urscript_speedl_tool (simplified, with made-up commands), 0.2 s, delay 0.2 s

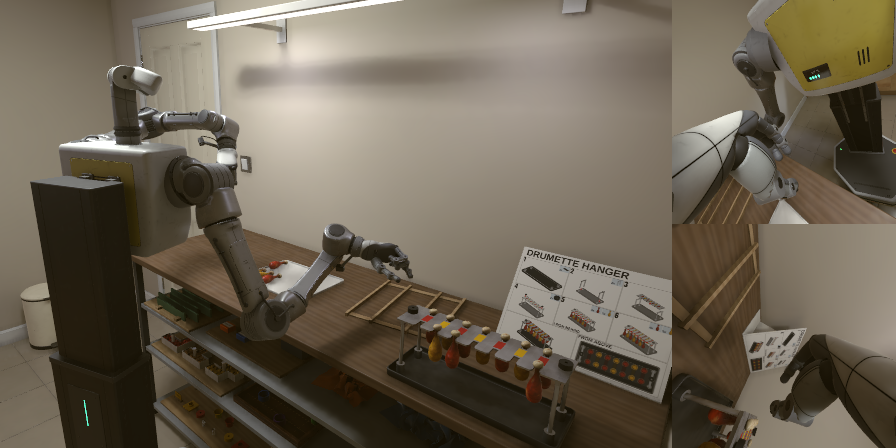R 202 483 1173, 52 37 -77, 84 -8 53, 16, tips 15 27 134, 16 74 136, 7 46 80, -11 44 71. L -372 303 1456, 0 100 0, -26 0 96, 35, tips 14 -25 134, 25 -77 136, 7 -76 135, -11 -44 71. Base. Camera 691, 0 27 96, 100 -2 0

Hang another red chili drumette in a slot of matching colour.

right: speedl(in_tool([0.156, 0.095, -0.162, -0.91, 0.46, -0.38]), a=5)
right: rq_move(216)
right: set_thumb([0.000, 0.000, 0.000])
right: set_index([0.000, 0.000, 0.000])
right: set_middle([0.000, 0.000, 0.000])
right: set_ring([0.000, 0.000, 0.000])
left: speedl(in_tool([0.000, 0.000, 0.000, 0.00, 0.00, 0.00]), a=5)
left: rq_move(169)
left: set_thumb([0.000, 0.000, 0.000])
left: set_index([0.000, 0.000, 0.000])
left: set_middle([0.000, 0.000, 0.000])
left: set_ring([0.000, 0.000, 0.000])
set_base([0.000, 0.000, 0.00])
